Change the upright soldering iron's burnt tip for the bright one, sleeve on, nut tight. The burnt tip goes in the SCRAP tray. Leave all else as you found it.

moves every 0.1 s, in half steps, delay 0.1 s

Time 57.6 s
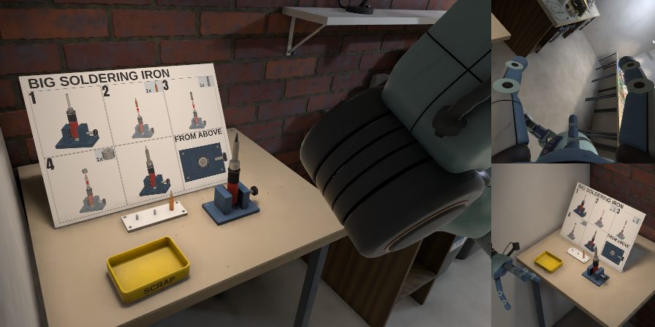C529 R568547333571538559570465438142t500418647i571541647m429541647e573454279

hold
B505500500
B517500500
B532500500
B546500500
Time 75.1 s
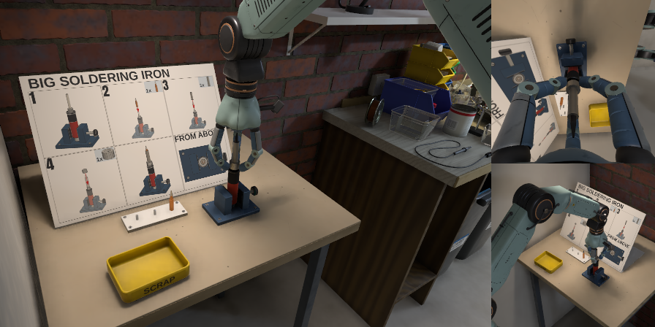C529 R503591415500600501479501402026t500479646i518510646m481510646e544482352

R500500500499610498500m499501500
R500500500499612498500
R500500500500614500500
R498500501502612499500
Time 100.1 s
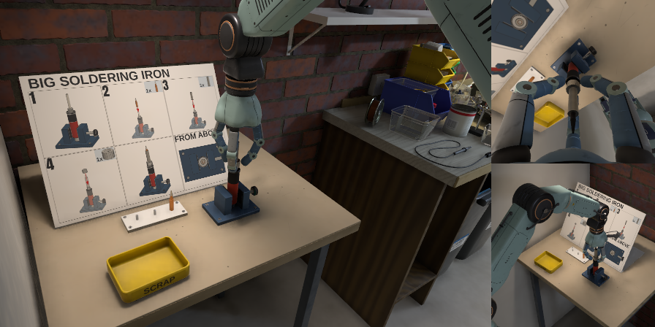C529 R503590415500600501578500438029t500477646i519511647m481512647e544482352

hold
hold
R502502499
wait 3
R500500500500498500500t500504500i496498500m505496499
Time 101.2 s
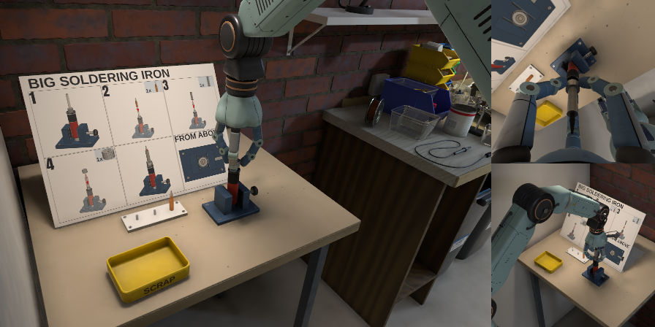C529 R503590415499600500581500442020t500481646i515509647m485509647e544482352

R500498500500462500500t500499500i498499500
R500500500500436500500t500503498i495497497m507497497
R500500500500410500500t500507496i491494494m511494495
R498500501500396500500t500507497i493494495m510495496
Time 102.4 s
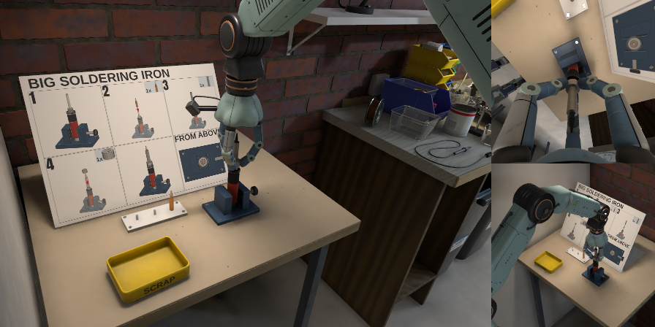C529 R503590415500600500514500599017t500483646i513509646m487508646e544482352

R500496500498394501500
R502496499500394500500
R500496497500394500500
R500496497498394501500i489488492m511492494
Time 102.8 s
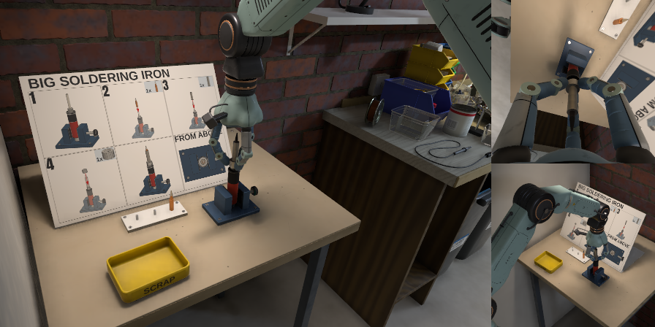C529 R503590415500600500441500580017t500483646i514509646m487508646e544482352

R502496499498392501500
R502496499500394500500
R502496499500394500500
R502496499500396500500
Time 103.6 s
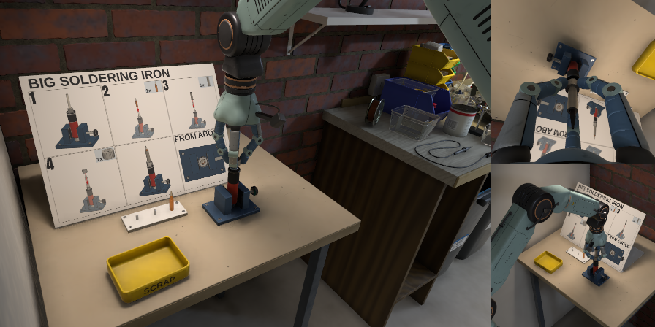C529 R503589415500600500421501439017t500482646i514507646m487507646e544482352

R502500499500402500500
R500500500500438500500
hold
R500502500500496500500t500509496i491491494m509494495
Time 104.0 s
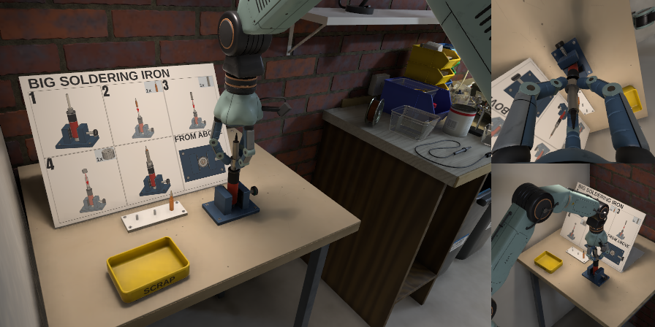C529 R503589415500600501456501410017t500482646i514507646m487507646e544482352

Rt500507497i493492496m506495496
Rt500508497
Rt500507498i495494497m505497498
Rt500502499i498498499m502499499
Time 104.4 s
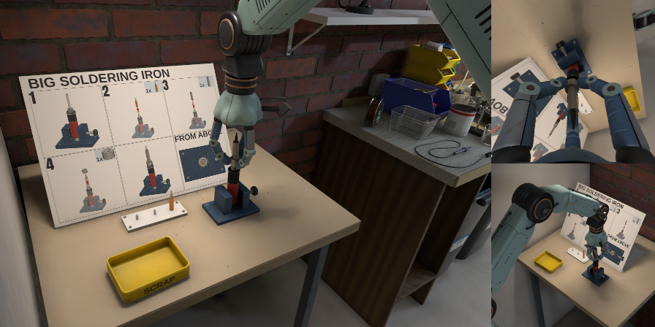C529 R503589415500600501457501410017t500481646i514507646m486507646e544482352

Rt500499500i501501500m499500500
Rt500497500i502502500m498501500
hold
hold
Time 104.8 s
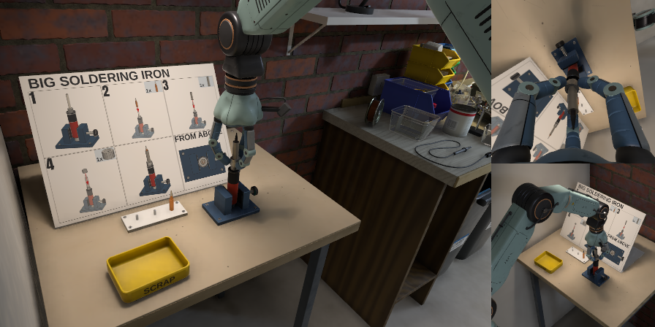C529 R503589415500600501457501410021t500479647i515509646m485508646e544482352

R500498500500502500500t500501500i501500500
R500496500500510500500
R500492500500522500500
R500486500500538500500
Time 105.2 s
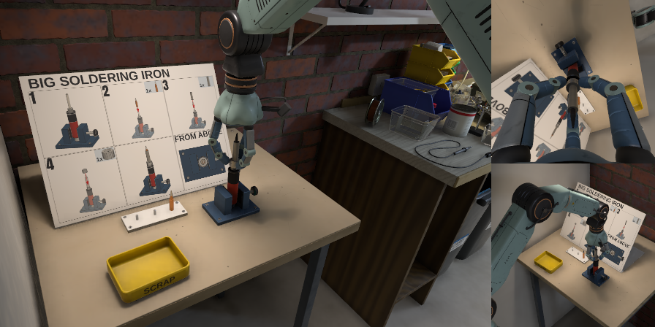C529 R503588415500600501452501412022t500479647i516509646m484508646e544482352

R500482500500554500500
R500478500500566500500i501501500m498501500
R500476500500572500500m498502500
R500476500500568500500t500499500i502501500m498502500
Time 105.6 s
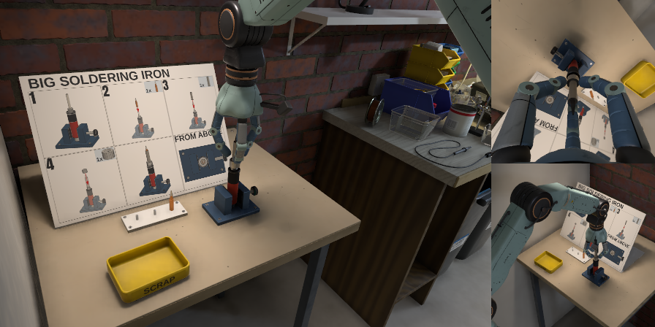C529 R503584415500600500420501440023t500480647i517509646m483509646e544480351

R500480500500560500500
R500486500499544498500i501501500
R500492500499528498500
R500496500500514500500
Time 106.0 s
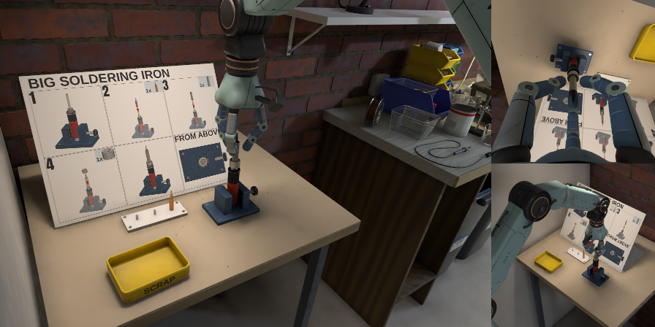C529 R503580415501600500403501475026t500479647i518510646m482510646e545479349

hold
hold
hold
Rt500505500i496498500m504498500
hold
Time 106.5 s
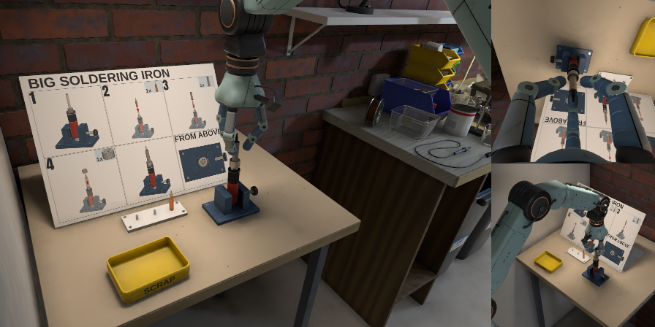C529 R503580415501600500402501478026t500479647i518511646m482510646e545479349

Rt500505500m504498500
Rt500505500i496498500m504498500
Rt500505500i496498500m504498500
Rt500505500i496498500m504498500
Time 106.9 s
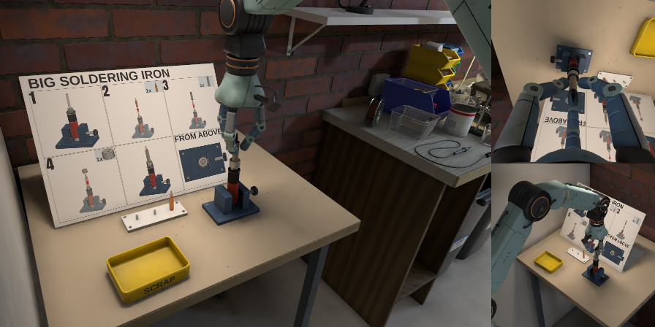C529 R503580415501600500402501478015t500486647i514508646m487508647e545479349

Rt500505500i496497500m504498500
Rt500500499i496497500m500499500
Rt500503498i496498498m504497498
Rt500506496i493496495m508495495
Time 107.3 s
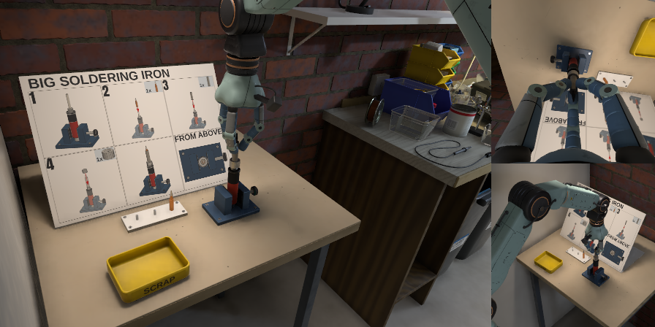C529 R503580415501600500402501478010t500488647i511506647m488507647e545478349

R500494500t500507497i493496495m509495495
R500482500
R500462500
R500444500
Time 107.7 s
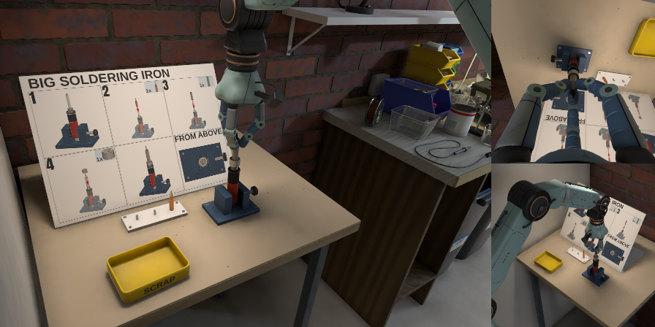C529 R503576415500600500402500478008t500489646i511506646m489506646e546477348

R500430500
R500426500
R497430500
R490438497500498500500
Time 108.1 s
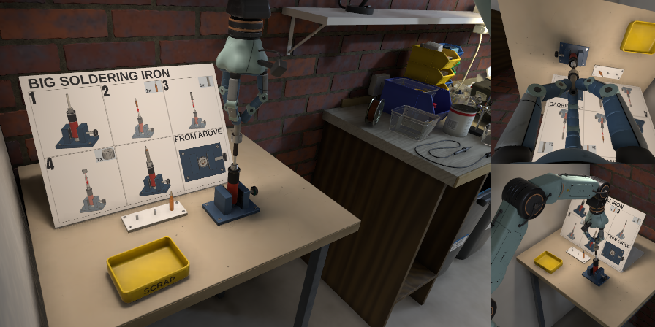C529 R503560415500600500402500478008t500489646i511506646m489506646e548473344

R474456492500496500500
R453474486500494500500
R434492478499494498500
R414498471500492500500
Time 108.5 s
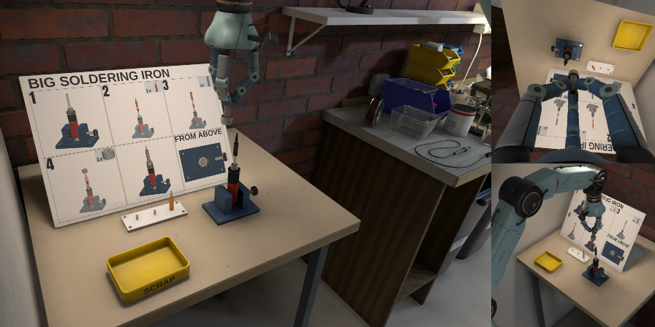C529 R496554412501600501403501475008t500489646i511506646m489506646e547473343

R401500468498490501500
R399502465498488501500
R400506466500488500500
R400510466500490500500
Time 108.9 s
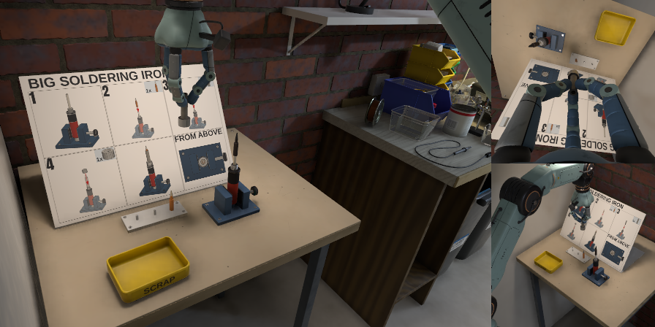C529 R473554404501600500406501467008t500489646i511506646m489506646e533481343

R411524470500492500500
R425544475501492502500
R448568482500494503500
R471588489500496503500
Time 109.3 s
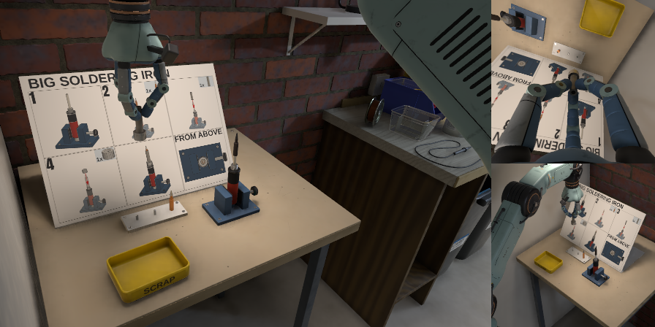C529 R457563398501600500408501462008t500489646i511506646m489506646e523491344

R486602495
R496604498
R500600500500500500500
R501588502
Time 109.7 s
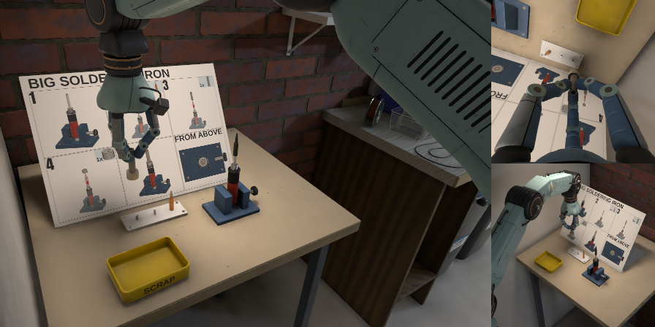C529 R455583398501600500408500461008t500489646i511506646m489506646e520496345

R500566500
R500540500
R502522499
R500510500
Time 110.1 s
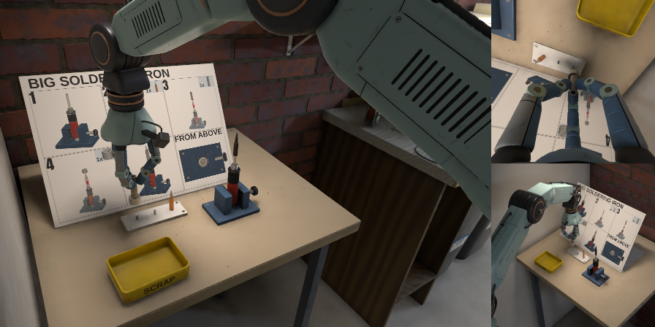C529 R455595398501600500408501461008t500489646i511506646m489506646e518501347

hold
R500500500
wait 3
R501508502
R501518502
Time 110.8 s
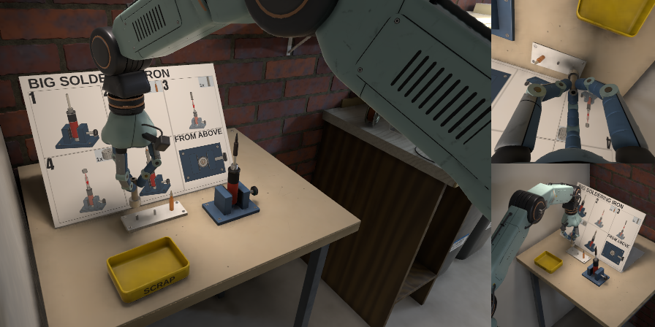C529 R455596398501600500408500461008t500489646i511506646m489506646e518502347

R502532499
R502538499
R500536500
R498530501
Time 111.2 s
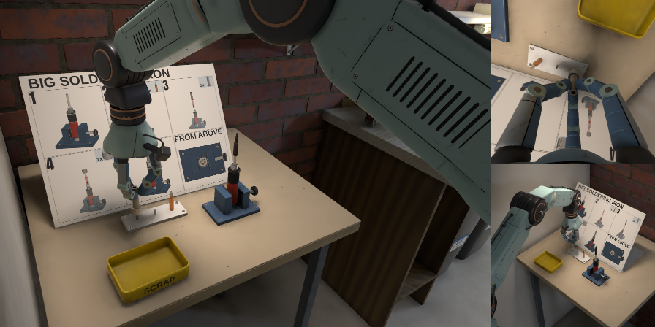C529 R455602398501600500408501461008t500489646i511506646m489506646e517505348

R500524500
R502518499
R500508500
hold
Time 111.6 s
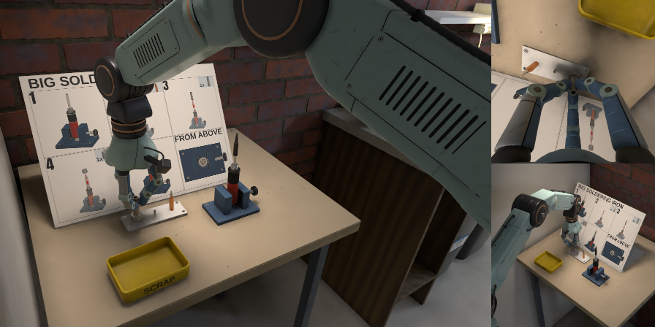C529 R455608398501600500408501461008t500489646i511506646m489506646e516507349

R500500500
hold
Rt500504498i495498498m506496497
Rt500501499i498499499m502499499
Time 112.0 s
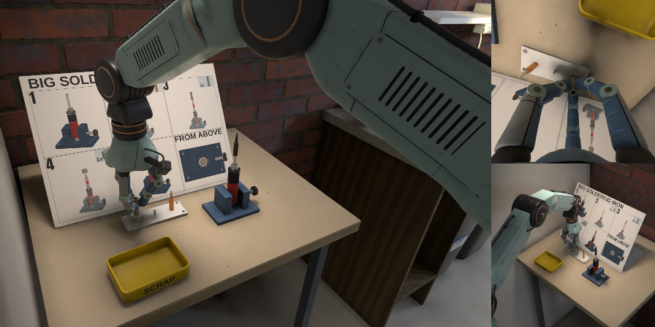C529 R455608398501600500408501461008t500489646i511506646m489506646e516507349

Rt500499500i501500500m499501500
Rt500497500i503501500m497502500
Rt500495500i504503500m496502500
Rt500491500i507505500m493504500
Rt500493500i505503500m495503500
